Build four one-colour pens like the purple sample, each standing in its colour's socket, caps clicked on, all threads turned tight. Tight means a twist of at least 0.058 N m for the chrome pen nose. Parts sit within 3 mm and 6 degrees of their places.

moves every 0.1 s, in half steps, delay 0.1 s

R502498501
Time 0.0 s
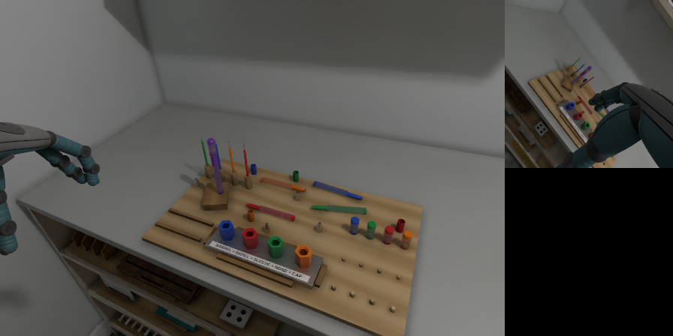C536 R446550307500600500531500595081t513490603i518589604m503590605e503508234

B500503499
B502512496
B504524492
R497502505 B505536488
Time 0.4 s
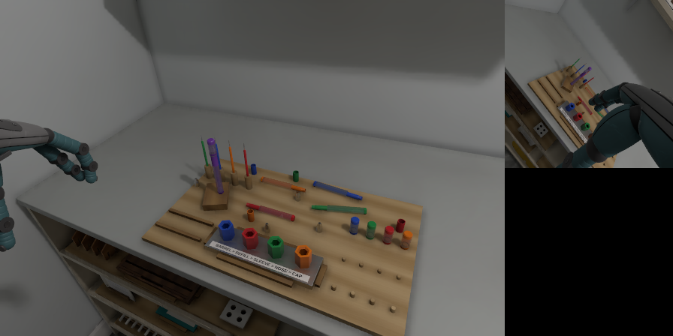C536 R444549309500600500532500595081t513490603i518589604m503590605e501508235

B507546484
B508554482
B509560480
B510563479
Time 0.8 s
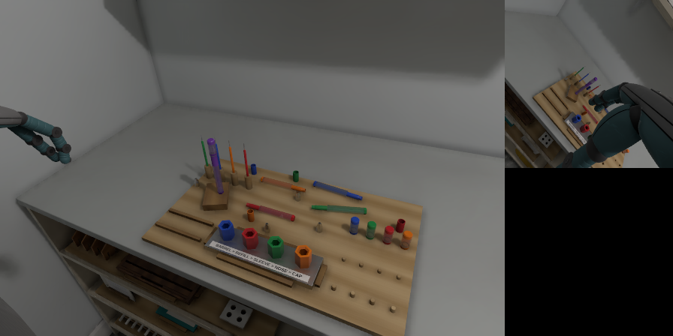C536 R429550322500600500536500593081t513490603i518589604m503590605e484508244

B510564478
B510562479
B509558480
B508552482
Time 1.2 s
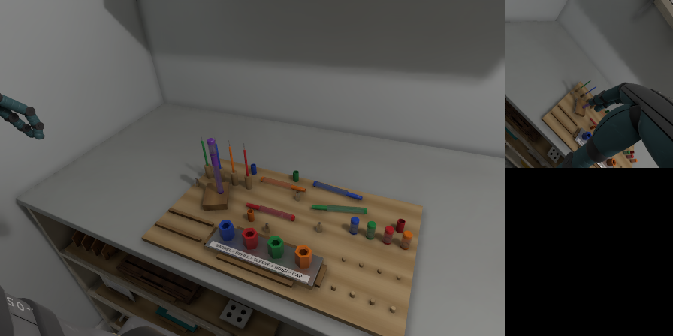C536 R408550343500600500543500590081t513490603i518589604m503590605e455508263

B506544485
B505534488
B503523492
B501510497
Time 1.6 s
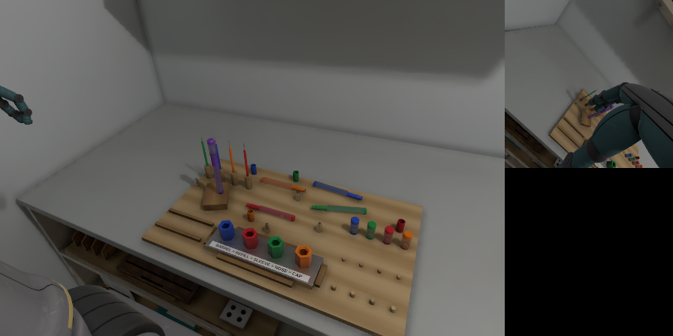C536 R398550353500600500546500589081t513490603i518589604m503590605e444508270

hold
hold
R503500501
hold
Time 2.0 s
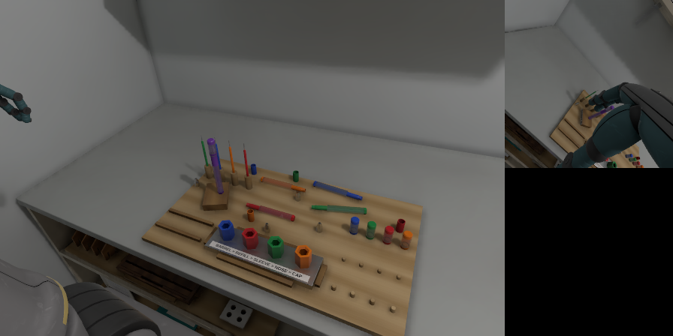C536 R398550353500600500546500589081t513490603i518589604m503590605e442508272

hold
hold
R503502501
R503514501e500514500
R503532501e500532500
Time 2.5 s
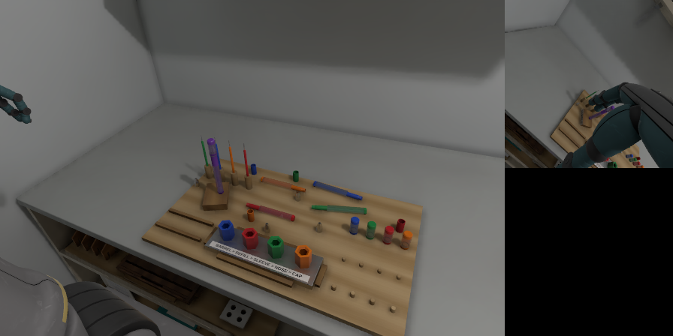C536 R398551353500600500546500589081t513490603i518589604m503590605e442509272

R503546501e500546500
R503550501e499550498
R504546500e500548500
R504534500e500542500
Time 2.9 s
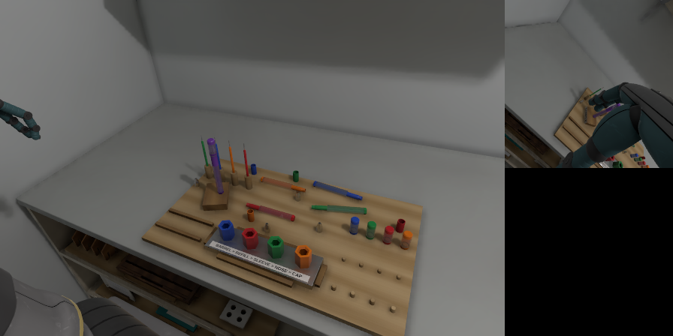C536 R398559353500600500546500589081t513490603i518589604m503590605e442515272

hold
hold
hold
hold
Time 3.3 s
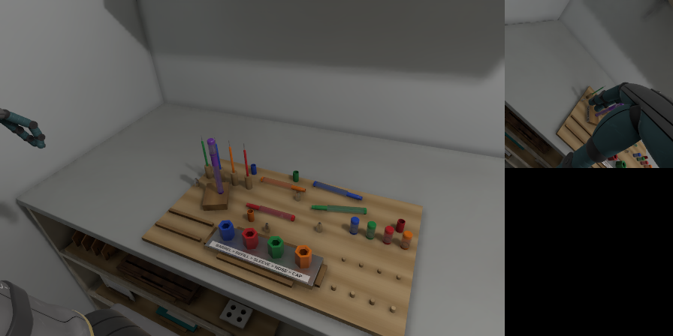C536 R398562353500600500546500589081t513490603i518589604m503590605e442521272

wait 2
Ri499500500m500492500
Ri497500500m500471494
Ri496500500m501453476
Ri496500500m502456463
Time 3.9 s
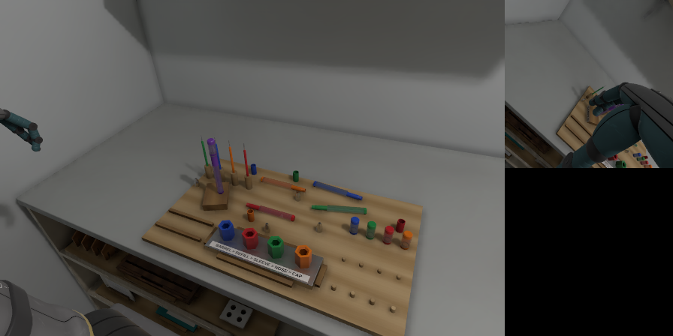C536 R398562353500600500546500589078t513490603i516589604m503572603e442521272

Rm502474466
hold
hold
Rm500499495
